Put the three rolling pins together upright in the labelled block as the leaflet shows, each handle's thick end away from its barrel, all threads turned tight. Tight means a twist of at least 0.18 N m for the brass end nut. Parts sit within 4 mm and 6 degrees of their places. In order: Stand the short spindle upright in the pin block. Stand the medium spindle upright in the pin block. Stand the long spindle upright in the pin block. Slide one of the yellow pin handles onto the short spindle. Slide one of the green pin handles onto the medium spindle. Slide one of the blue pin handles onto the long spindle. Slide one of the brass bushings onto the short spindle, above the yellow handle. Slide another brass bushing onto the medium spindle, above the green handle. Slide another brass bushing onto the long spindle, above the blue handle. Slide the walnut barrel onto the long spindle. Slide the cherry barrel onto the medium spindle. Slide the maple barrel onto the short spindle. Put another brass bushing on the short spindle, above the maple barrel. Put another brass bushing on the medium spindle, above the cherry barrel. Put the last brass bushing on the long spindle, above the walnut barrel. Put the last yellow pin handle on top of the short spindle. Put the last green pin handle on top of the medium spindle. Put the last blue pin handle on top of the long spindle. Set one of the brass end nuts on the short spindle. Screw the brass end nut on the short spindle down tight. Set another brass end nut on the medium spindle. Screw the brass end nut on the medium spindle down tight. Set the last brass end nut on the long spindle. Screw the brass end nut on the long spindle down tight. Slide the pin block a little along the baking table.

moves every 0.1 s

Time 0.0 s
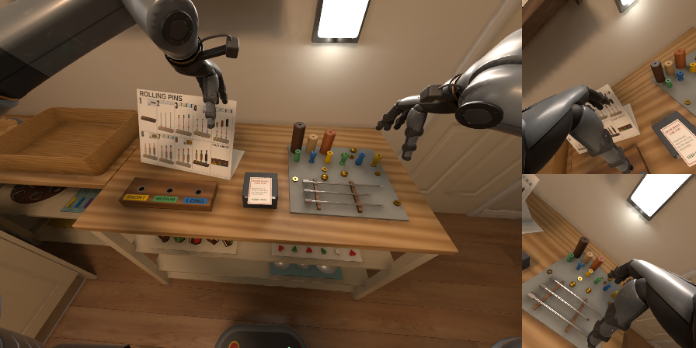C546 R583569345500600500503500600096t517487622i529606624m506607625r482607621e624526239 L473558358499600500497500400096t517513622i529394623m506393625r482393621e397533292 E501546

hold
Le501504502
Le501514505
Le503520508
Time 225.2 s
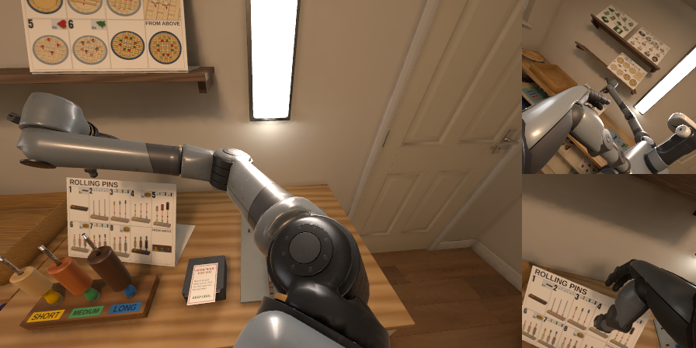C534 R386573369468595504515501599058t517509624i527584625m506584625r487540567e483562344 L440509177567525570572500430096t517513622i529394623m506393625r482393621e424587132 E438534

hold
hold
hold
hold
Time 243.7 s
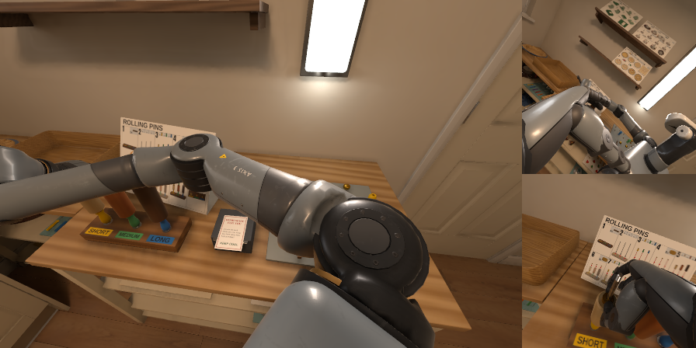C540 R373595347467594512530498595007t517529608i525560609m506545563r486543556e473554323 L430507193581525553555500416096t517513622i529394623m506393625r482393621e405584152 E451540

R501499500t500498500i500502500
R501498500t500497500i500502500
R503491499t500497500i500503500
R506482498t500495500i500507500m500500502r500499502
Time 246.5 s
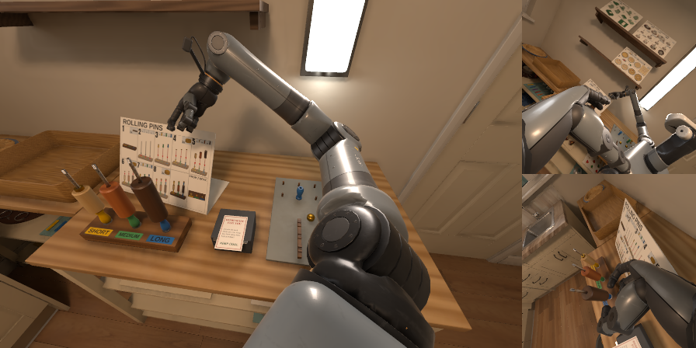C540 R450558363477552417432552551020t518521608i526571609m506544574r487540566e548561346 L430507193581525553555500416096t517513622i529394623m506393625r482393621e405584152 E451540

R543513513509487510500e531504490
R542514514510487509500e527503490
R541514513511487508500e524502490
R541515512512487507500e521505490
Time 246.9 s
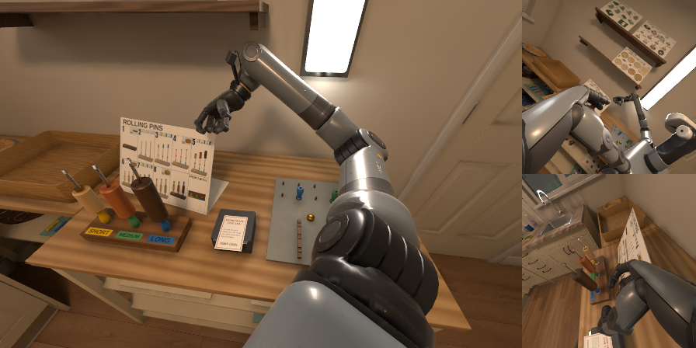C540 R469564369484561422416533543020t518521608i526571609m506544574r487540566e561563342 L430507193581525553555500416096t517513622i529394623m506393625r482393621e405585152 E451540

R541516512512487507500
R541516512512487506500
R542517511513487505500
R541517511513487505500
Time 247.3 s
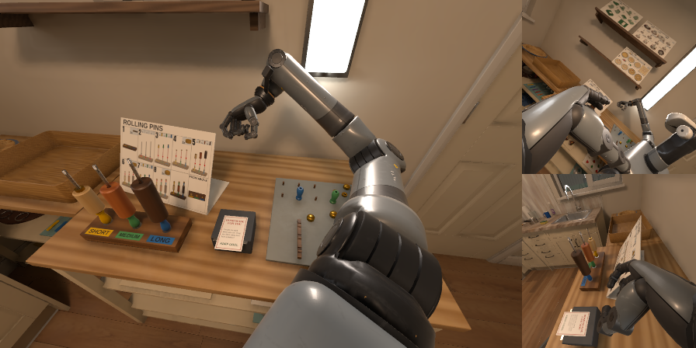C540 R488572374491574434406517531020t518521608i526571609m506544574r487540566e569567337 L430507193581525553555500416096t517513622i529394623m506393625r482393621e405585152 E451540

R542518510513487505500
R543519510513487504500
R545521511513487503500e515504489
R545521511513487502500e517498488
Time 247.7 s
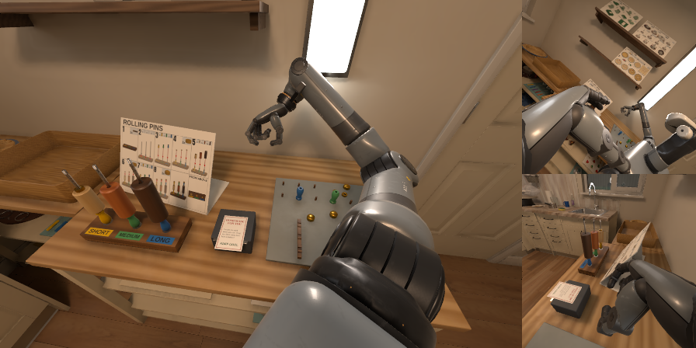C540 R507580379497586449401505515020t518521608i526571609m506544574r487540566e575571332 L430507193581525553555500416096t517513622i529394623m506393625r482393621e405585152 E451540

R546522510514487502500e518494488
R546522509513487502500e517496487
R546524509513488501500e517497485
R546525509513488500500e515498486
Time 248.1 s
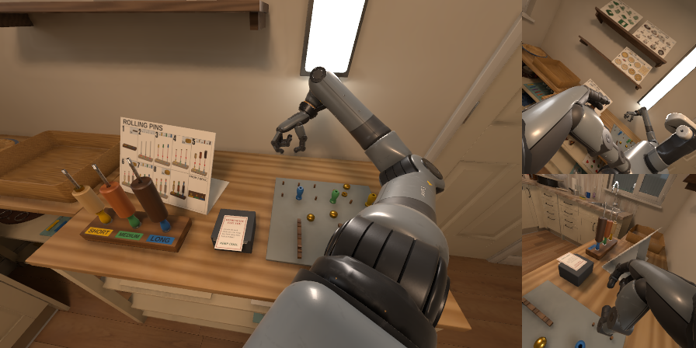C540 R527590384502594467400501497020t518521608i526571609m506544574r487540566e583569325 L430507193581525553555500416096t517513622i529394623m506393625r482393621e405584152 E451540

R546525508512489500500e515496486
R546525507510490500500e513497487
R545526507508493500500e510500489
R545527507506495500500e507503491
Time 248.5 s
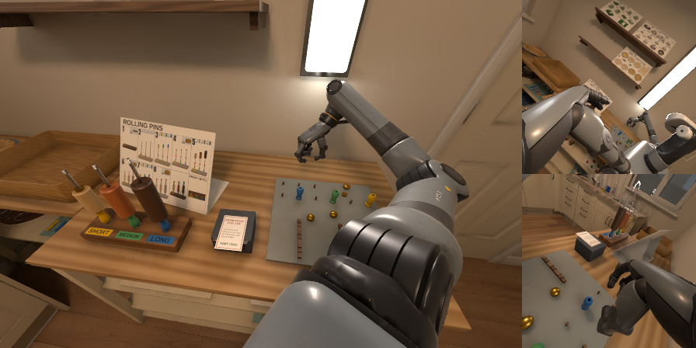C540 R548602388504598483402501483020t518521608i526571609m506544574r487540566e589569320 L430507193581525553555500416096t517513622i529394623m506393625r482393621e405585152 E451540

R545529506e506496494
R544529505e503496498
R544530504e500501500
R541531502e498504501
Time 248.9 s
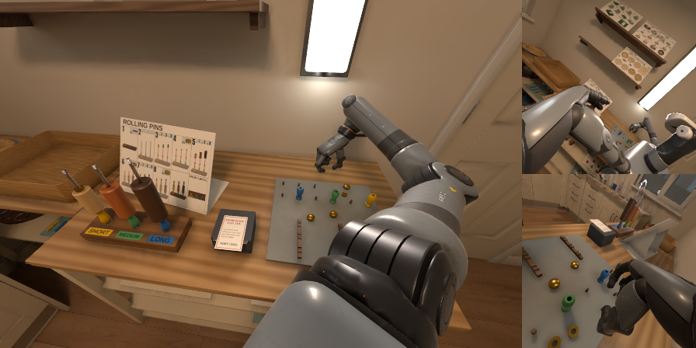C540 R568615390505599485402502480020t518521608i526571609m506544574r487540566e590569318 L430507193581525553555500416096t517513622i529394623m506393625r482393621e405584152 E451540

R539532499
R534532497
R524525496
R515517496
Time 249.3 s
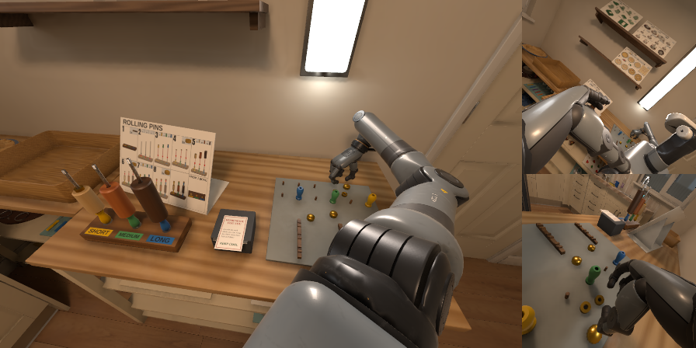C540 R582628389505599485402502480020t518521608i526571609m506544574r487540566e589572319 L430507193581525553555500416096t517513622i529394623m506393625r482393621e405584152 E451540

R507508498
R502502499
hold
hold
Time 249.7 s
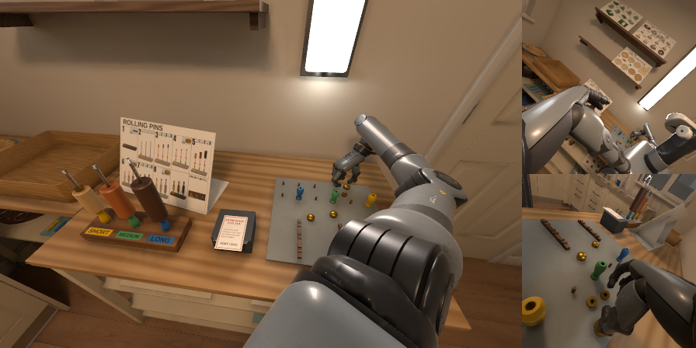C540 R584630388505599485402502480020t518521608i526571609m506544574r487540566e589573319 L430507193581525553555500416096t517513622i529394623m506393625r482393621e405585152 E451540

R503508497
R505516495
R505518494
R503515495
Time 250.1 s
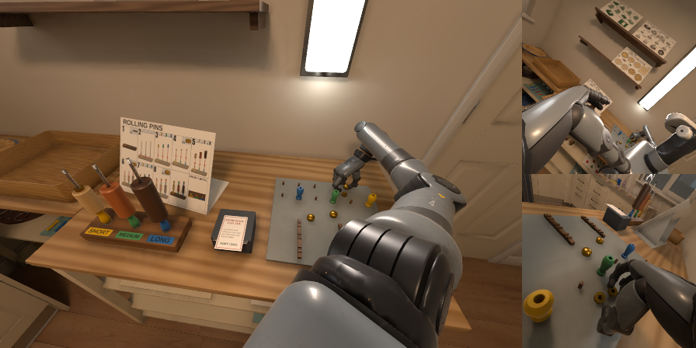C540 R586636386505599485402502480020t518521608i526571609m506544574r487540566e589575318 L430507193581525553555500416096t517513622i529394623m506393625r482393621e405584152 E451540

R502514494
R501512495
R501507497
hold
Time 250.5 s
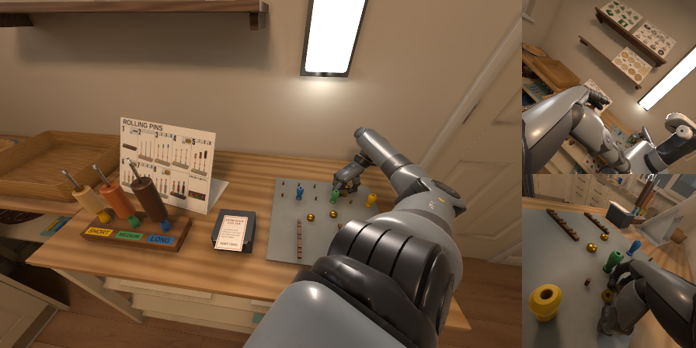C540 R586641384505599485402502480020t518521608i526571609m506544574r487540566e589577316 L430507193581525553555500416096t517513622i529394623m506393625r482393621e405584152 E451540

hold
Rt500503500i500497500
Rt499508500i499492500
Rt500512500i499488500
Ri500495500
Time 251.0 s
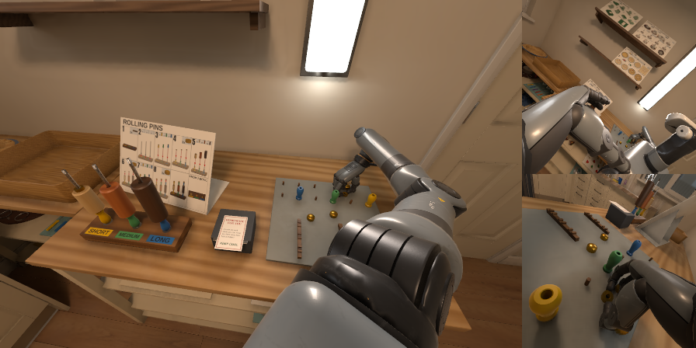C540 R586641384505599485402502480007t517530608i525563609m506544574r487540566e589577316 L430507193581525553555500416096t517513622i529394623m506393625r482393621e405584152 E451540

Rt500506500i499495500
Rt501500498i500493496m500500499r500500499
Rt502507494i499485491m500500497r500500497
Rt503515490i498480486
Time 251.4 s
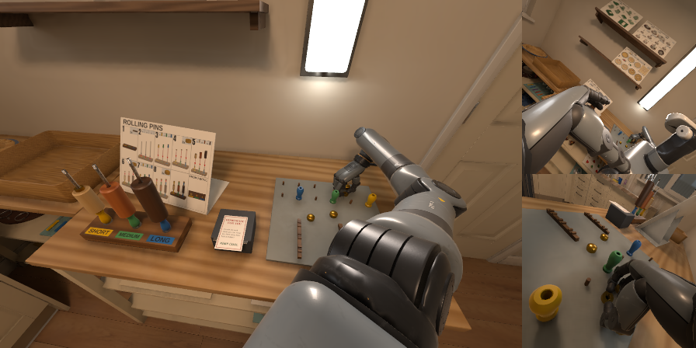C540 R586641384505599485402502480006t517529607i525560608m506544572r487540565e589577316 L430507193581525553555500416096t517513622i529394623m506393625r482393621e405584152 E451540

Ri499483489m500500497r500500497
Rt503520491i498480488m500500497r500500497
Rm500500497r500500497
Rt504518492m500500497r500500497
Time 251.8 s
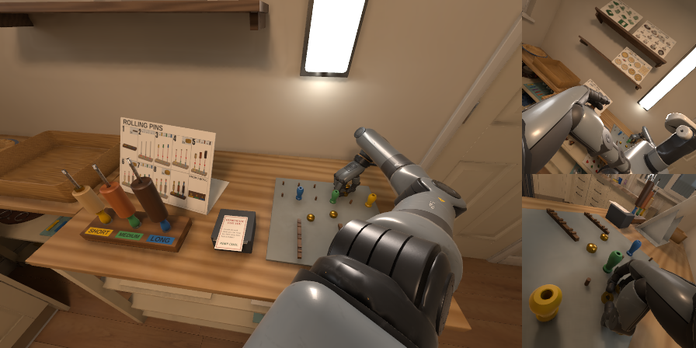C540 R586640384505599485402502480006t516530607i525560609m506544569r487540561e589577316 L430507193581525553555500416096t517513622i529394623m506393625r482393621e405585152 E451540

Rt504517492i499482488m500500497r500500497
R500499500t504514493i499484490m500500497
R500491500t504513494i499485491m500500497r500501498
R499481501500501499500m500500497
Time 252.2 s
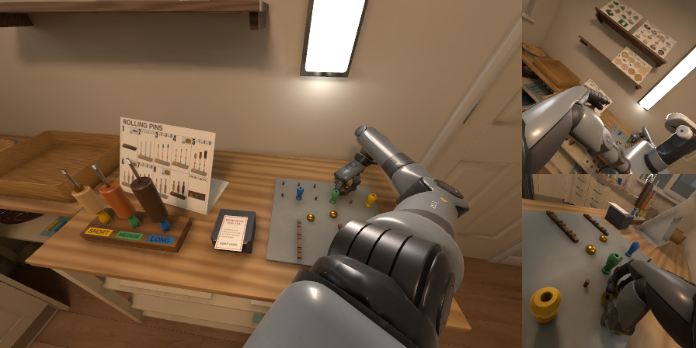C540 R586638384505599485402502481006t517530607i525560609m506544565r487541558e590577316 L430507193581525553555500416096t517513622i529394623m506393625r482393621e405584152 E451540

R494471505500503499500t503512495i499486492m500501498r500501499
R487464509500506500500r500501499e505485500
R478463514500508501500t503511495r500501499e502485503
R471465519500509500500i499487492r500501499e497489509
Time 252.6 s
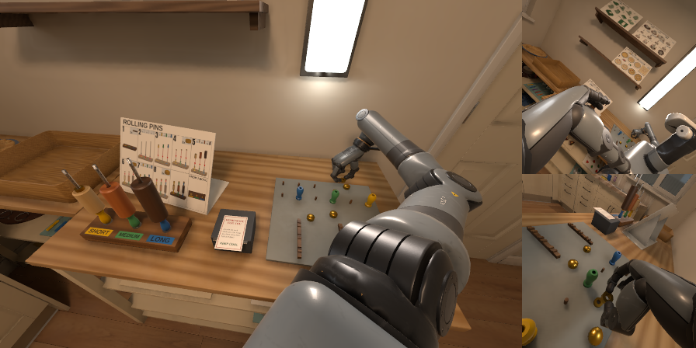C540 R579623390504599485401503490006t517529607i525560610m506545563r487542557e592571316 L430507193581525553555500416096t517513622i529394623m506393625r482393621e405585152 E451540

R466467522500509500500e494488512
R464469522500508500500
R462471522500508501500
R461473521500508501500
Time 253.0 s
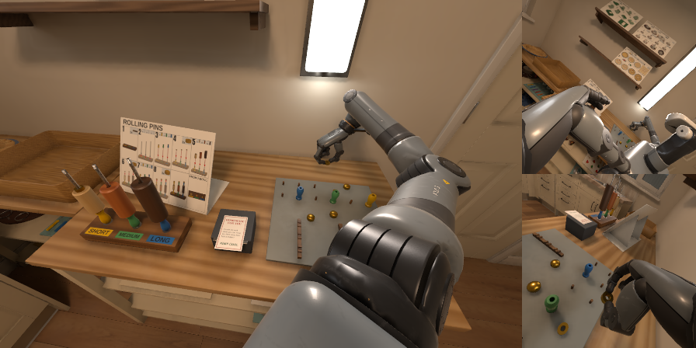C540 R563609399502599484400503503006t517529607i525560609m506545563r486542556e588566321 L430507193581525553555500416096t517513622i529394623m506393625r482393621e405585152 E451540

R460475521500509500500
R460475520501509500500
R458475519501509501500e488487513
R457477518500509501500e486484514
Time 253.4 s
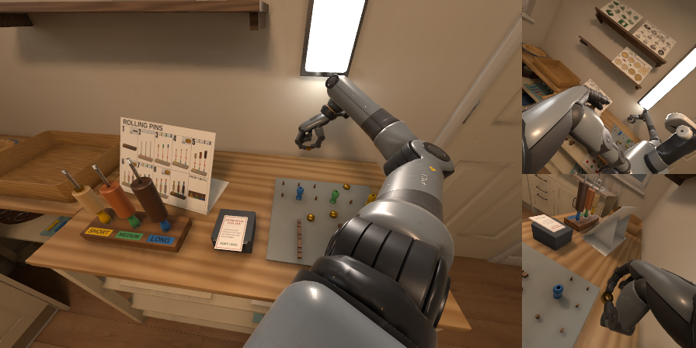C540 R545598408500599484401503516006t517529607i525560609m506545563r486542556e582561328 L430507193581525553555500416096t517513622i529394623m506393625r482393621e405584152 E451540

R456477517500509500500e485487513
R456478516501509500500e486490513
R455478514501510501500
R455479512501510501500
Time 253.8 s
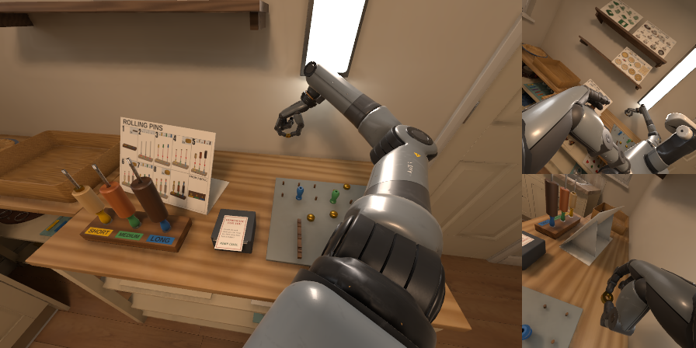C540 R525589415498599484405503531006t517529607i525560609m506545563r486542556e575556334 L430507193581525553555500416096t517513622i529394623m506393625r482393621e405584152 E451540

R454479510501510500500
R453479508501511500500
R452480505501511501500
R451481503501511501500
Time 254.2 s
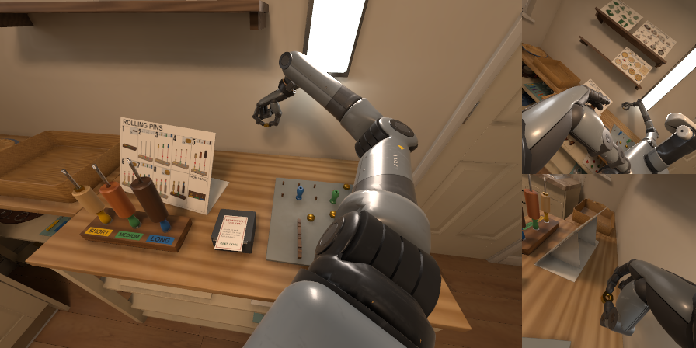C540 R504579418495599485411503546006t517529607i525560609m506545563r486542556e568554338 L430507193581525553555500416096t517513622i529394623m506393625r482393621e405584152 E451540

R451481499500511500500
R451482495500511500500
R451483492501512501500
R453484488501512501500
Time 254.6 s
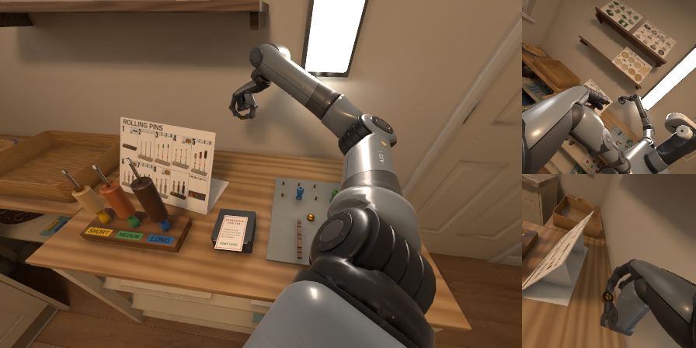C540 R483572415493599486421503561006t517529607i525560609m506545563r486542556e560554343 L430507193581525553555500416096t517513622i529394623m506393625r482393621e405584152 E451540

R454484483501512500500
R455485480500512500500
R456487476500512501500
R457489473500512501500
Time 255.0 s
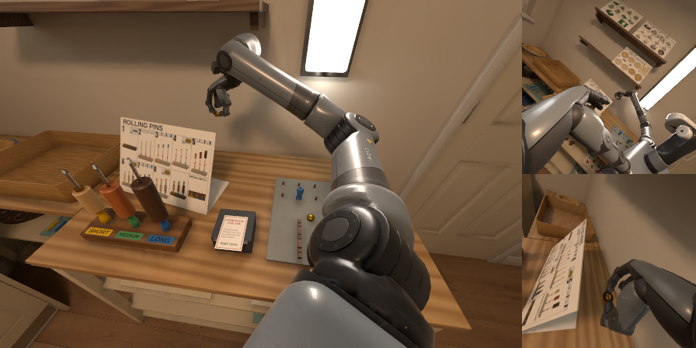C540 R463565406490599488433503574006t517529607i525560609m506545563r486542556e552554346 L430507193581525553555500416096t517513622i529394623m506393625r482393621e405584152 E451540

R459490469500512500500
R461491466500512500500e481498505
R463493465500511500500
R464495463500510500500
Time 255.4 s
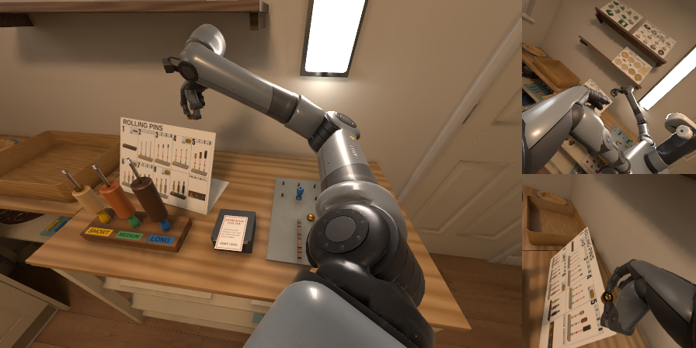C540 R446562392489599490447503585006t517529607i525560609m506545563r486542556e543554348 L430507193581525553555500416096t517513622i529394623m506393625r482393621e405584152 E451540

R466497461500510501500
R466497460500510501500
R467499460500509500500
R467501459500508500500
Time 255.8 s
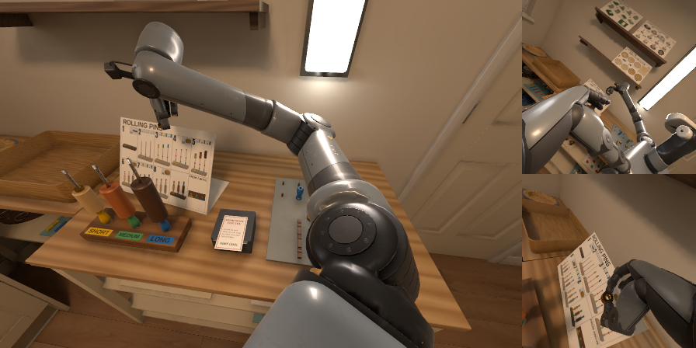C540 R430561374487599492461502592006t517529607i525560609m506545563r486542556e530556349 L430507193581525553555500416096t517513622i529394623m506393625r482393621e405584152 E451540

R467502460500508500500
R467503461500508500500
R466505461500507500500e460497494
R465507464500507500500
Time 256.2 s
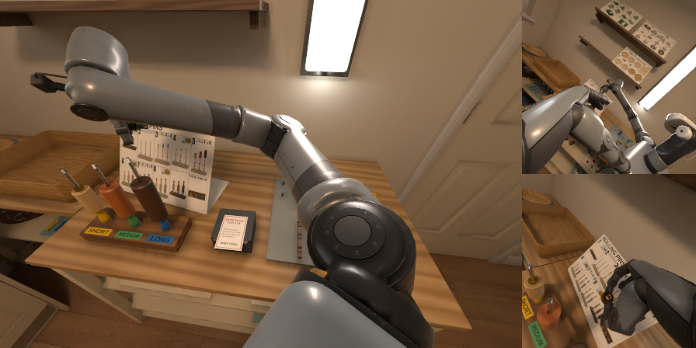C540 R415562357486599494472502596006t517529607i525560609m506545563r486542556e513555347 L430506193581525553555500416096t517513622i529394623m506393625r482393621e405584152 E451540

R465508467500506500500
R466508471500505500500
R474507480500504500500
R482505489
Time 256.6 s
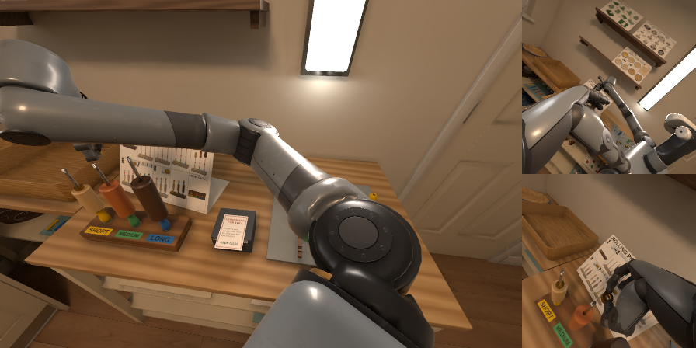C540 R402565346486599495479502598006t517529607i525560609m506545563r486542556e498555342 L430506193581525553555500416096t517513622i529394623m506393625r482393621e405584152 E451540

R491502495t503510496
hold
hold
hold
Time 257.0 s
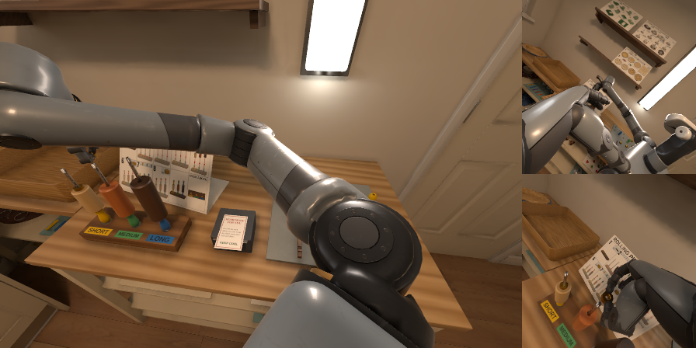C540 R401566345485599495479502598007t517529607i525560609m506545563r486542556e495555341 L430506193581525553555500416096t517513622i529394623m506393625r482393621e404584152 E451540

R500503497502501500500
R499505495504501499500
R499507496
R499507498
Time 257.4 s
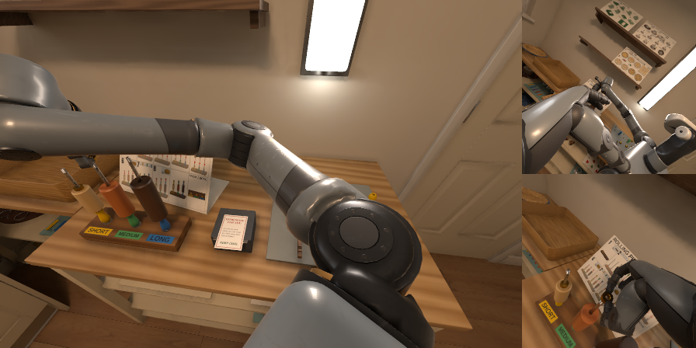C540 R400568344486599499480498598007t517529607i525560609m506545563r486542556e495555341 L430506193581525553555500416096t517513622i529394623m506393625r482393621e405584152 E451540

R500507499
R501505500
R500505500
R500504500
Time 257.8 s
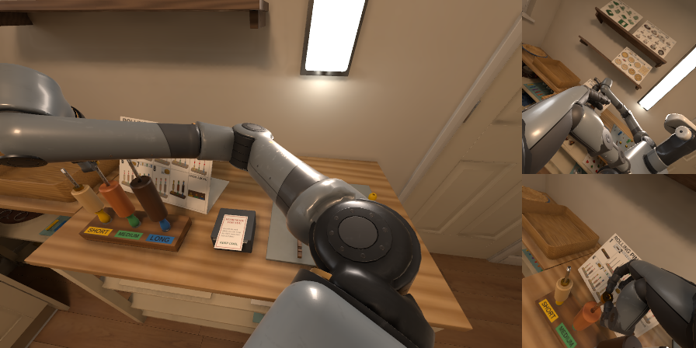C540 R400570344486599499480499598007t517529607i525560609m506545563r486542556e495557341 L430506193581525553555500416096t517513622i529394623m506393625r482393621e404584152 E451540

hold
R500501500
hold
hold
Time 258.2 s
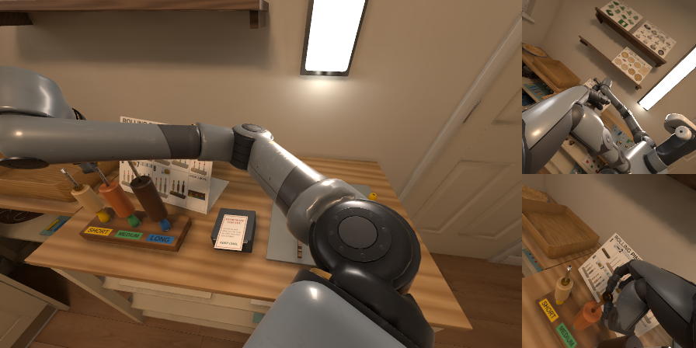C540 R400571344486599499480499598007t517529607i525560609m506545563r486542556e495557341 L430506193581525553555500416096t517513622i529394623m506393625r482393621e404584152 E451540

R500507500
R500515500e503505501
R501521500e505505502
R501523500e504509501
